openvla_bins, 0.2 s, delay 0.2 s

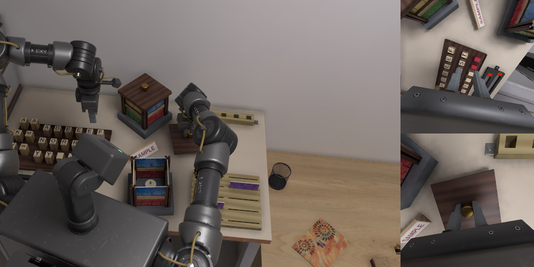R -40 -3 1632, -13 48 87, 98 -9 20, 25. L -359 -60 1418, -10 65 75, 9 76 -65, 28. Base. Camera 1266, 10 -65 -76

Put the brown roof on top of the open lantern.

129 108 99 128 128 128 0 128 128 128 128 128 128 64 128 128 128
